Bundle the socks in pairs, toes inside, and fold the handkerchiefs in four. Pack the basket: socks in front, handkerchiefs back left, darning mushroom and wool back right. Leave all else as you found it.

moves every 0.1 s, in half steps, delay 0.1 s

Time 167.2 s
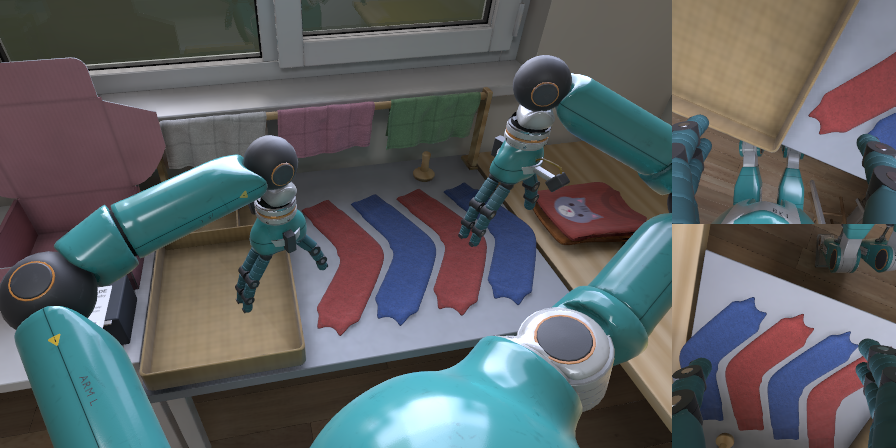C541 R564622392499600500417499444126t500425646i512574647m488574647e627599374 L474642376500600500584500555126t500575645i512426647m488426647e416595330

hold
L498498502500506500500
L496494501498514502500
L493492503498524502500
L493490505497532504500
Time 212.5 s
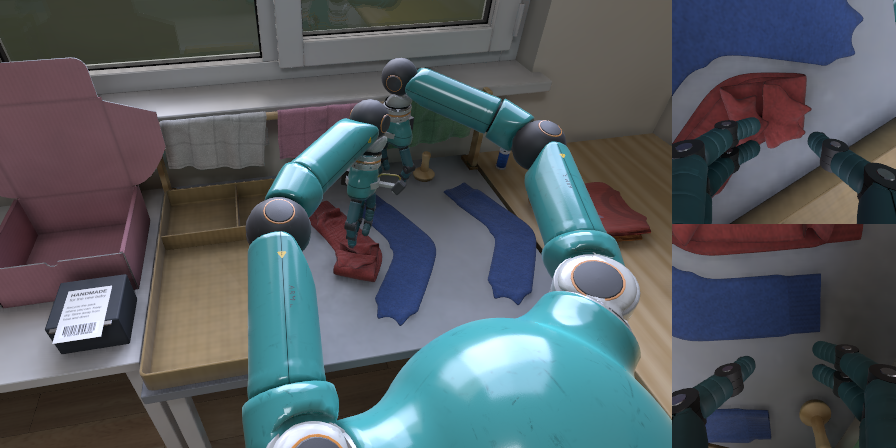C541 R527652469500600500444500583051t500466645i512533647m488533647e590611432 L506656420492597478467476409043t500531645i512471647m488470647e472607370

L500524474522496491500
L500522474522496491500
L500526476519496493500
L501534482511498496500
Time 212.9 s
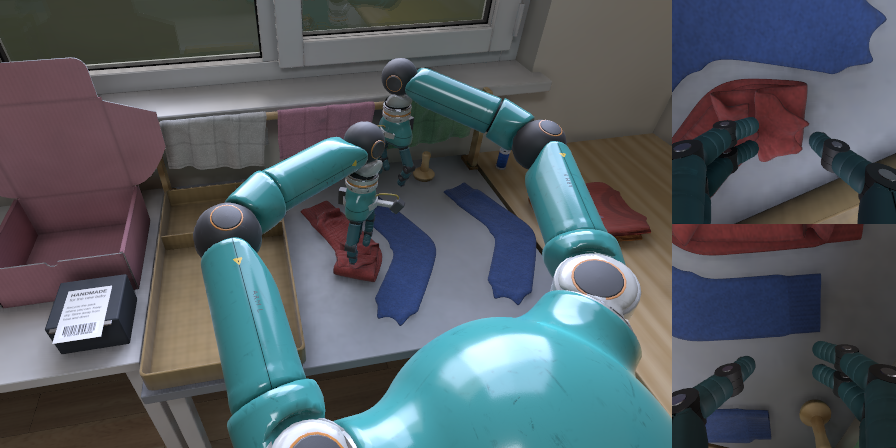C541 R527652469500600500444500583051t500466645i512533647m488533647e590611432 L506661415498600494470494405045t500531645i512470647m488470647e455606364

Re500500500 L500542486e480530497
L499538492e488532500
L499530494500500500500
L501516496
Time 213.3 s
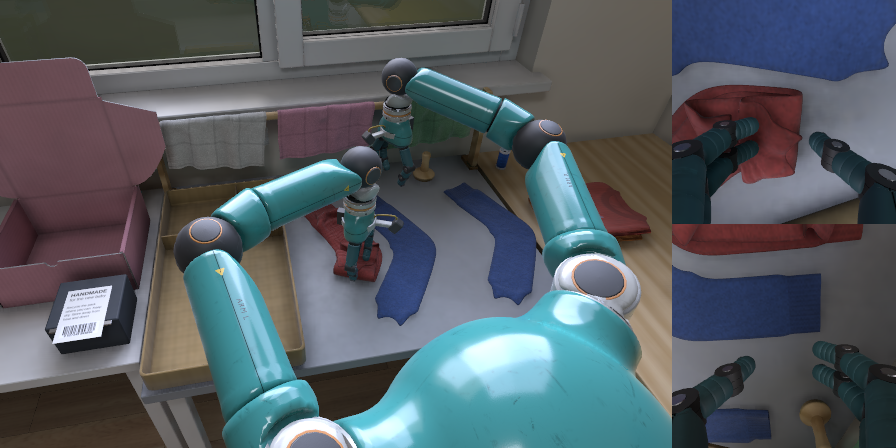C541 R527652469500600500444500583051t500466645i512533647m488533647e590611432 L506669412500600499471499404045t500531645i512470647m488470647e450611363

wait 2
Lm500501500
hold
L500504500
L500506500
L500506498
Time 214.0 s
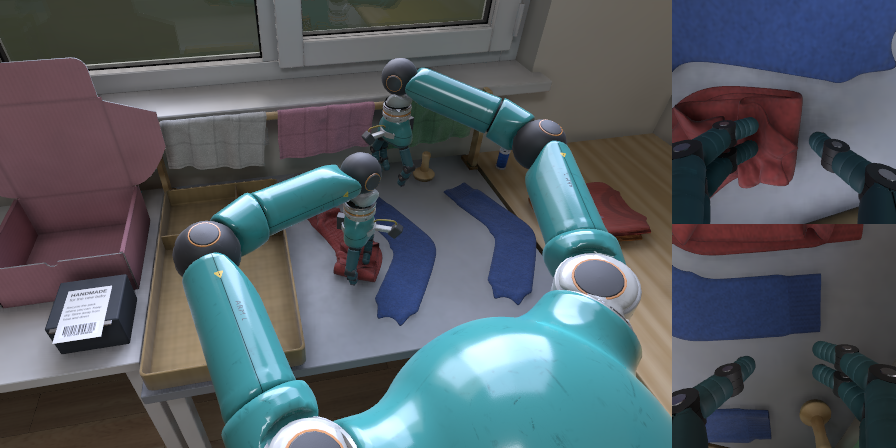C541 R527652469500600500444500583051t500466645i512533647m488533647e590611432 L506670411500600500471500404045t500531645i512470647m488469647e449613363

L500506498
Lm500501500
hold
L500506498
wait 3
L500508500t500499500i500501500
Lt500493498i500505499m500505499
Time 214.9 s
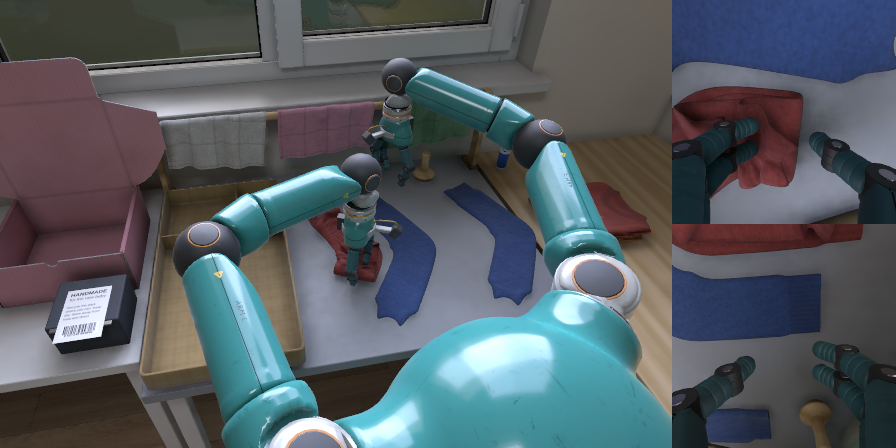C541 R527652469500600500444500583051t500466645i512533647m488533647e590611432 L506671411500600500471500404045t500531645i512470647m488469646e449613363

L500506500t500495500i500505500m500504500
L502506502
L502506502t500497501i500504501m500503501
L500506502i500504501m500503501
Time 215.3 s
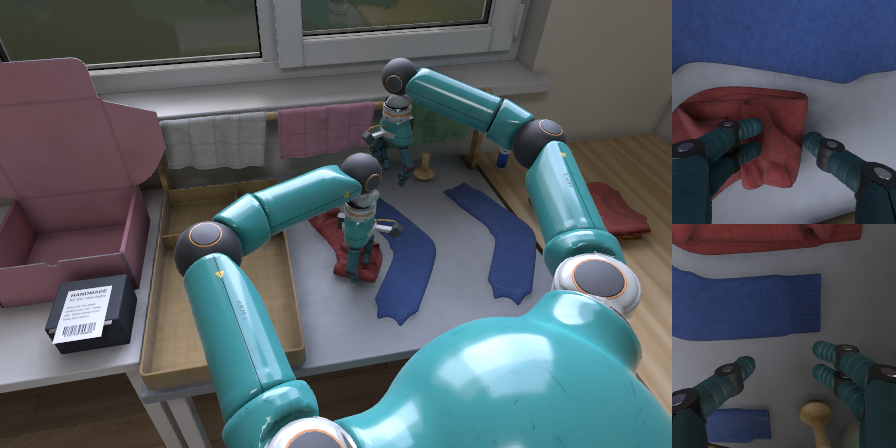C541 R527652469500600500444500583051t500466645i512533647m488533647e590611432 L507671412500600500471500404036t500526645i512474646m488473646e450613363

L500506502t500496500i500504500m500504501
L502506502i500505500
Lt500495500i500505500m500504500
L500506500i500505500m500504500
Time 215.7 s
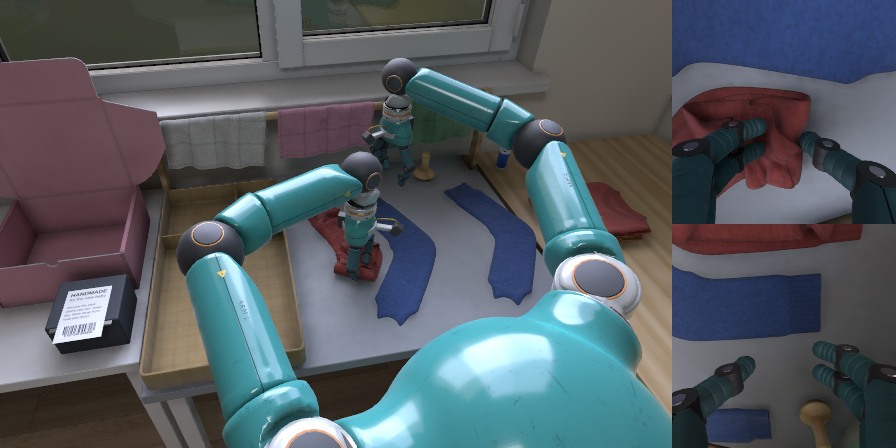C541 R527652469500600500444500583051t500466645i512533647m488533647e590611432 L507671413500600500471500404029t500522645i512477647m488476646e450613363

L500508502t500495500i500505500m500504500
L500506502i500505500m500504500
L500506502t500495500i500505500m500504501
L502508502i500505500
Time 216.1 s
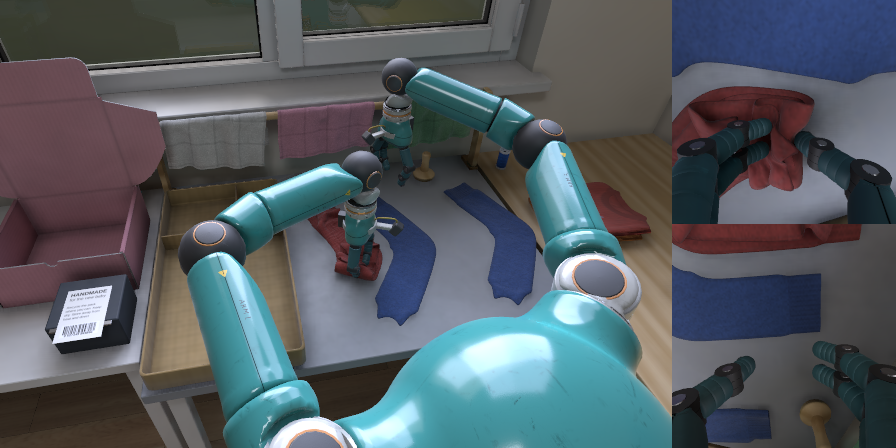C541 R527652469500600500444500583051t500466645i512533647m488533647e590611432 L507671413500600500471500404020t500518645i512482647m488480646e451613364

Lt500495500i500505500m500509501
L500506500t500496500i500505500m500505500
L500506502t500495500i500505500m500505500
L500508502t500494500i500505500m500506500
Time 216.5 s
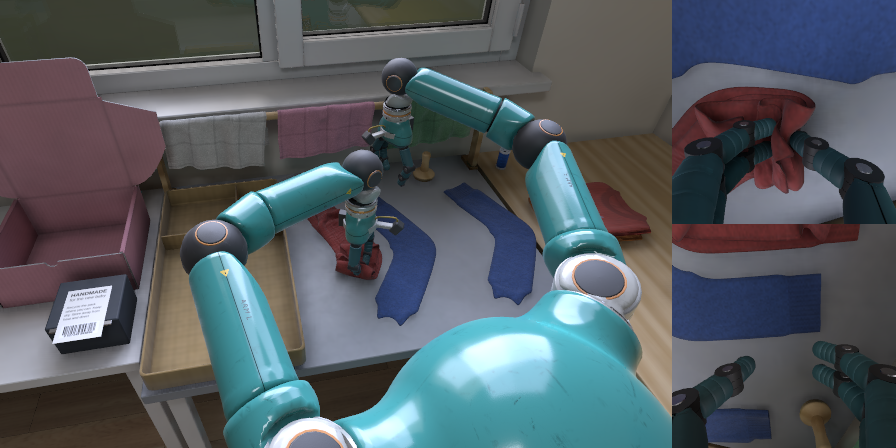C541 R527652469500600500444500583051t500466645i512533647m488533647e590611432 L507671414500600500471500404011t500514646i512486647m488485647e451613364

Lt500494500i500506500
L500506500t500493499i500506500m500505500
Lt500498498i500507499m500500499
Lt500493497i500505498m500505498
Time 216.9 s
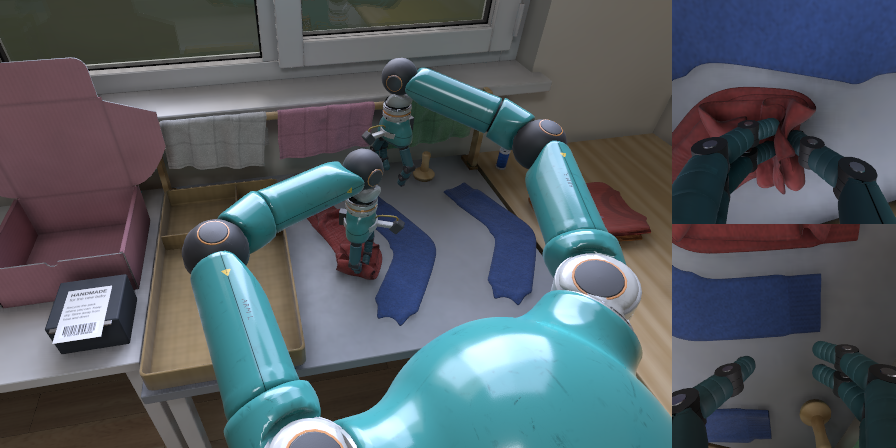C541 R527652469500600500444500583051t500466645i512533647m488533647e590611432 L508671415500600500471500404006t500511647i512488648m488487647e452613364

Lt500480490i500515493m500515494
Lt500469482i500523488m500524489
Lt500465477i500527485m500527486
hold
Lt500467478
hold
R502500502 L500498500498498502500
R508500503 L500488502498496502500
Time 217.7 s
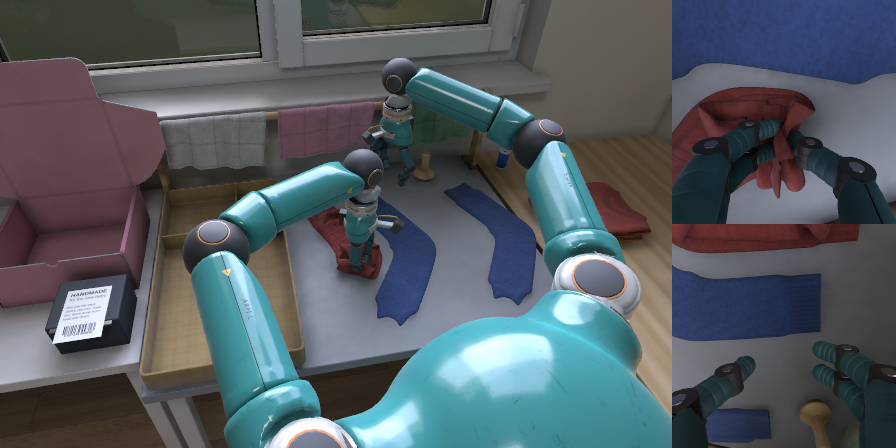C541 R527652469500600500444500583051t500466645i512533647m488533647e590611432 L508671415500600500471500404003t500509646i512490647m488488646e452613364

R514500502 L501474506500494500500
R516502503 L500464510500492500500
R514502502 L501462516500488500500
R513502504 L500466522500482500500
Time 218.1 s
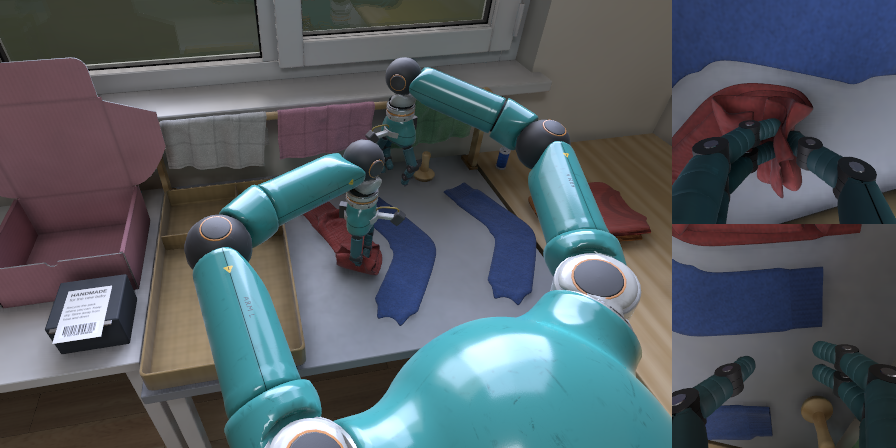C541 R529652470500600500444500583051t500466645i512533647m488533647e592611432 L508666416500600499475499403003t500509646i512490647m488488646e454611365

R515500505 L500468526500476500500
R517500505 L499472528500476500500
R516500503 L497476532500474500500
R516500503 L494482536500472500500
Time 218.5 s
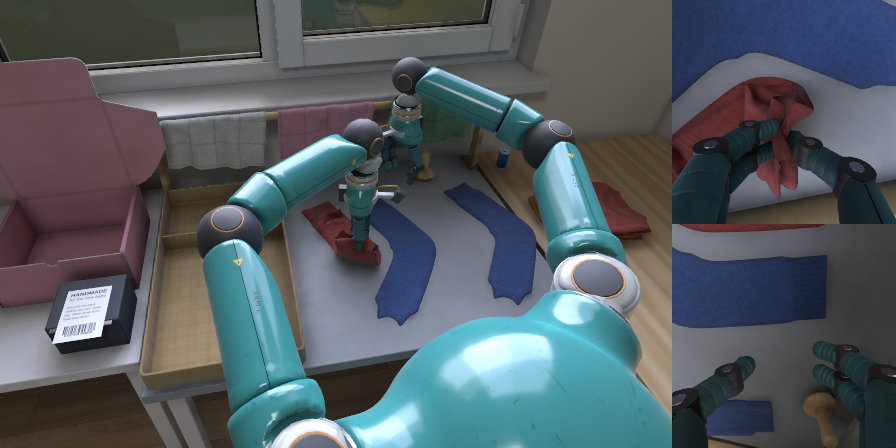C541 R533652471500600500444500583051t500466645i512533647m488533647e594611432 L507659421500600499491499400003t500509646i512490647m488488646e458607366

R515502505 L491490539500472502500
R515502505 L491496539500472502500m500526487
R516502503 L490504537500474500500
R516500503 L486512536498476500500
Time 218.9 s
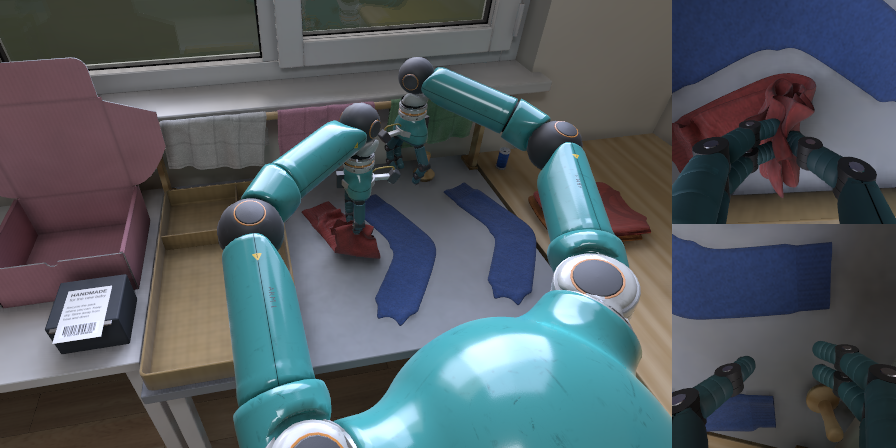C541 R536652471500600500444500583051t500466645i512533647m488533647e597612431 L506656430500600498512498401002t500509646i512490647m488489646e466607368

R515500505 L486518536496478499500
R515500505 L486522532496480499500
R515500505 L487528526498482500500
R516500503 L486532522498488500500
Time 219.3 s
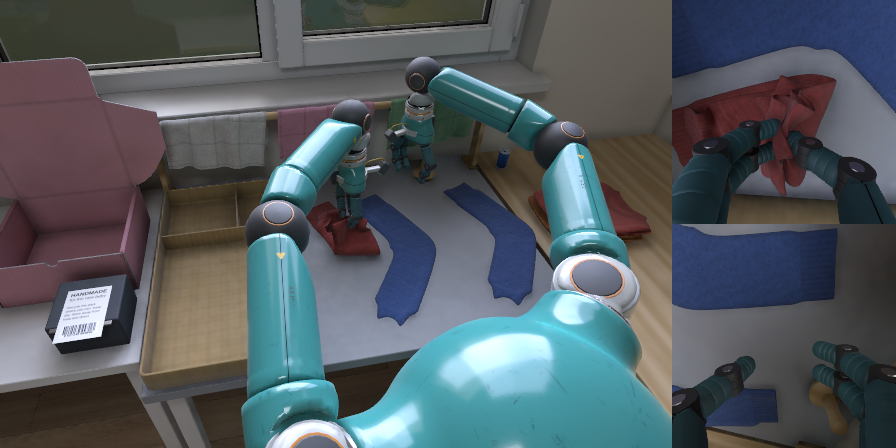C541 R539652472500600500444500583051t500466645i512533647m488533647e600612431 L503660437501600496528495404002t500509646i512490647m488489646e475610371

R514502502 L488530520498492500500
R510502504 L493522515500494500500
R506500501 L497514508500496500500
R502500500
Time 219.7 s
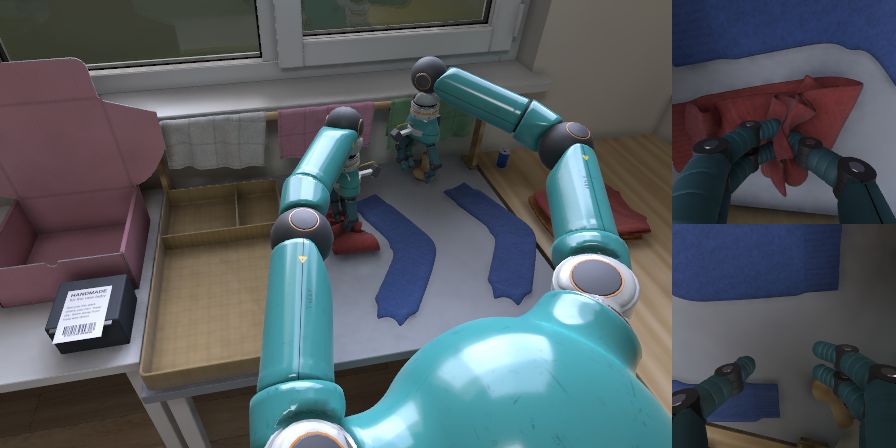C541 R542652473500600500444500583051t500466645i512533647m488533647e602612431 L501666441502600494535494407002t500509646i512490647m488489646e482614372

hold
hold
L500500502
hold
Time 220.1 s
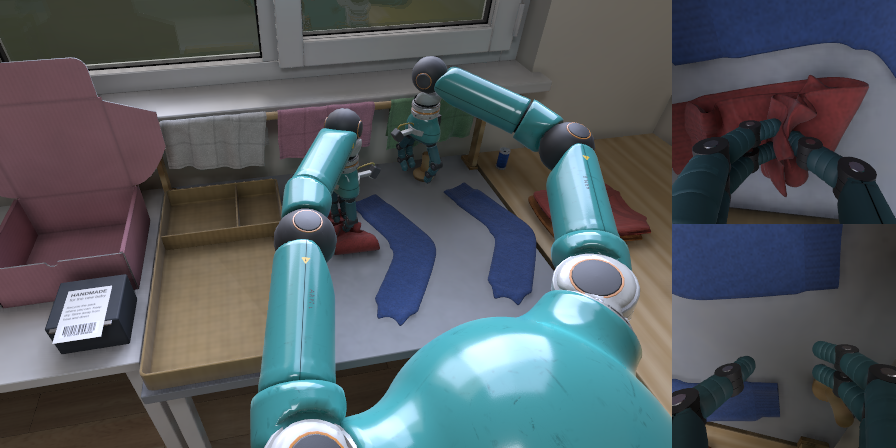C541 R542652473500600500444500583051t500466645i512533647m488533647e602612431 L501666442502600494536494407002t500509646i512490647m488489646e483615372

hold
hold
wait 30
L509510493
L516520487
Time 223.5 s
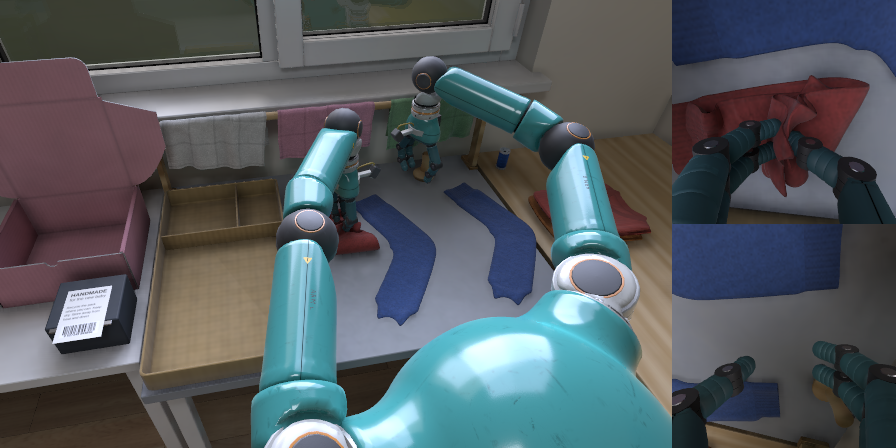C541 R542652473500600500444500583051t500466645i512533647m488533647e602612431 L501667442502600494536494407002t500509646i512490647m488489646e484615372

L512516488
hold
hold
hold
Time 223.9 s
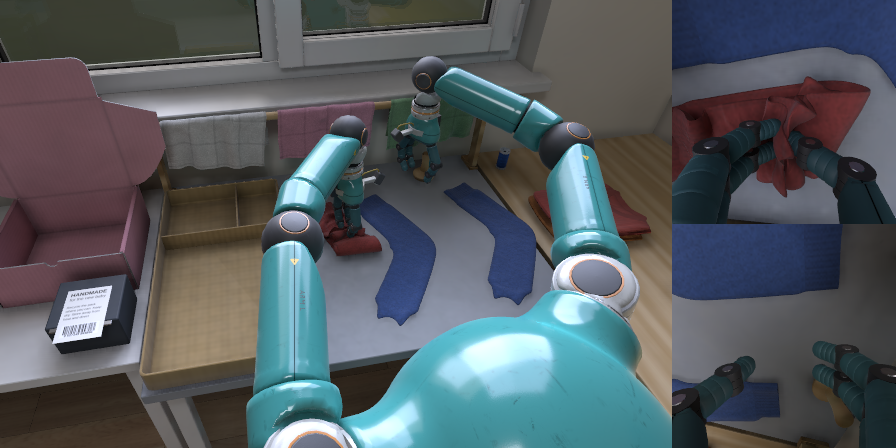C541 R542652473500600500444500583051t500466645i512533647m488533647e602612431 L503669440502600494536494407002t500509646i512490647m488489646e479616372

hold
L500500502t500471482i500523488m500523489
L500498502t500485491i500512494m500512495
L500496502t500502498i500499499m500500499
L500496500t500505500i500497500m500498500
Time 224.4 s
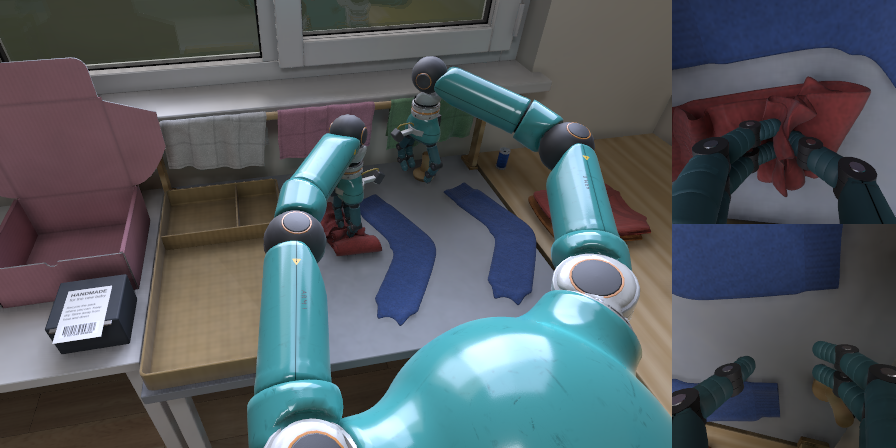C541 R542652473500600500444500583051t500466645i512533647m488533647e602612431 L503669440502600494536494407003t500510646i512490646m488489646e479616372

L500496500t500510500i500492500m500493500
L500496502m500494501
L500496502t500509500i500491500m500492500
L500496502t500504500i500495500m500496500
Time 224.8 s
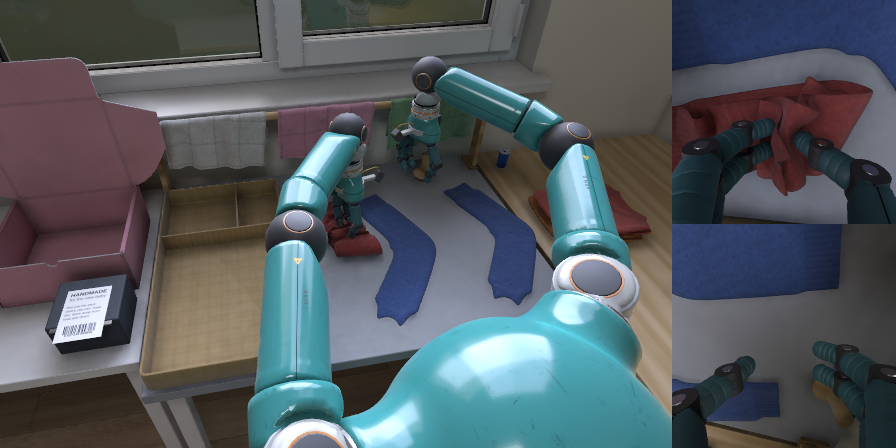C541 R542652473500600500444500583051t500466645i512533647m488533647e602612431 L503668440502600494536494407019t500519645i512483646m488483646e480615372

L500496500t500504500i500495500m500495500
L500496500
hold
L500498500
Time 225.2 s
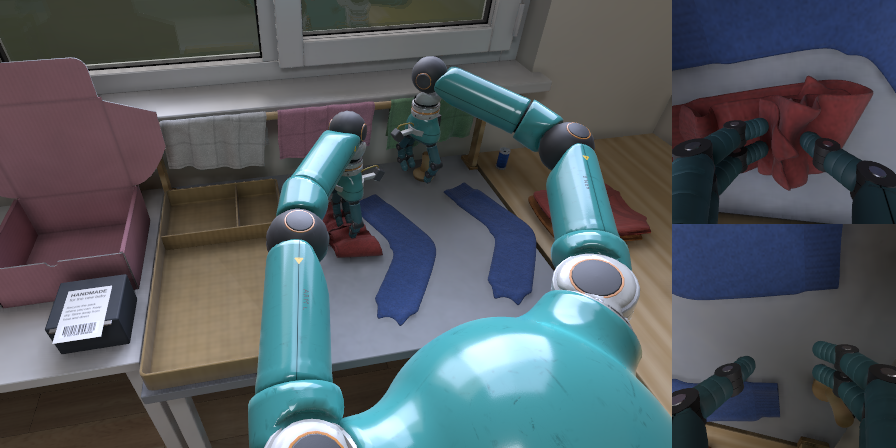C541 R542652473500600500444500583051t500466645i512533647m488533647e602612431 L503667440502600494536494407028t500523645i512478646m488478647e481615372

L502490500
L500476500
L500466500
L500462500
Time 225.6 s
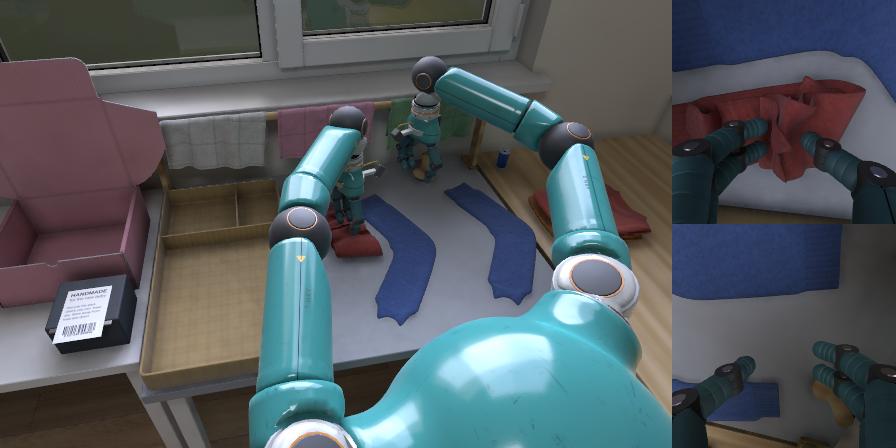C541 R542652473500600500444500583051t500466645i512533647m488533647e602612431 L503664440502600494536494407029t500524645i512477646m488478647e482614372

L500458500
L500458500
L500474500
L500492498
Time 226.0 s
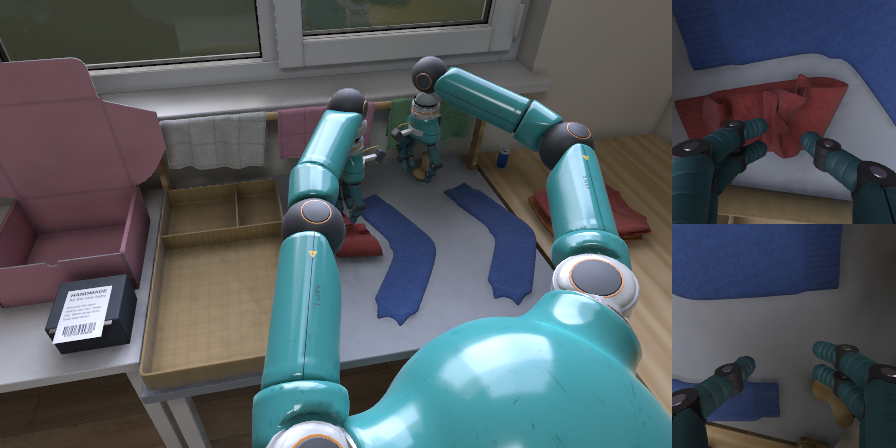C541 R542652473500600500444500583051t500466645i512533647m488533647e602612431 L503655440502600494536494407029t500524645i512477646m488478647e487609371

R500500500
hold
R498500500 Lt500504500i500496500m500495500
R485500495 L498496489t500505500i500495500
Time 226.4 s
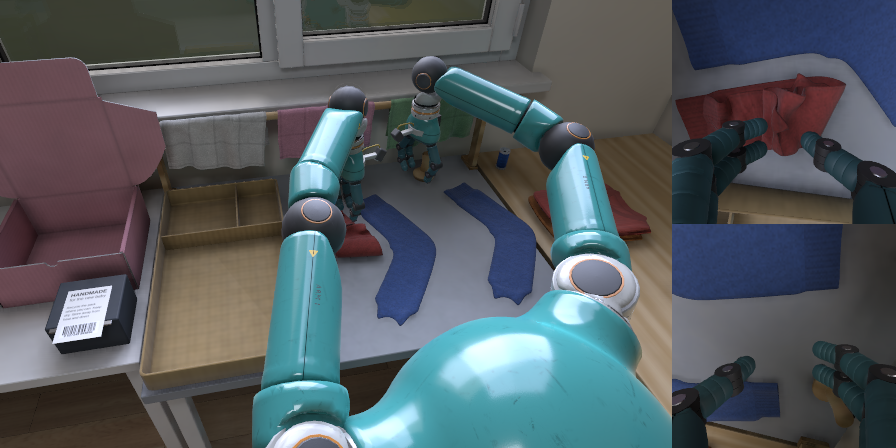C541 R542652473500600500444500583051t500466645i512533647m488533647e602612431 L503655440502600494536494407029t500524645i512477646m488477647e487609371

R469498493 L494494477502500500500
R453496490 L490490464504500501500
R438496485e450494506 L490488450504500501500m500499500
R426498482500502500500e440490504 L490486439504498503500t500507500i500493500m500493500
